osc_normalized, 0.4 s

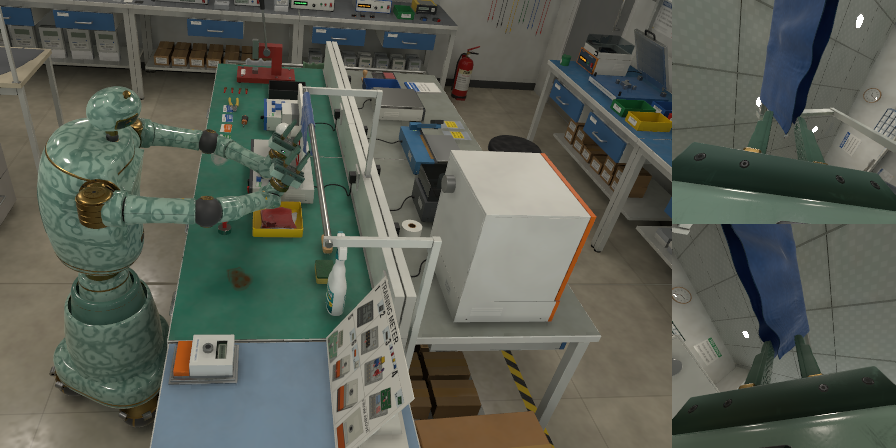R 707 -38 1213, 50 -1 87, -87 -1 50, 30. L 708 167 1206, 50 -1 87, 87 -1 -50, 31. Base. Camera 536 -1665 2107, 15 80 -58, 99 -12 9

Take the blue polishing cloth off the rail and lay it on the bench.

[0.063, -0.001, 0.087, 0.000, 0.000, 0.000, 0.45, 0.065, -0.002, 0.088, 0.000, 0.000, 0.000, 0.44, 0.000, 0.000, 0.000]
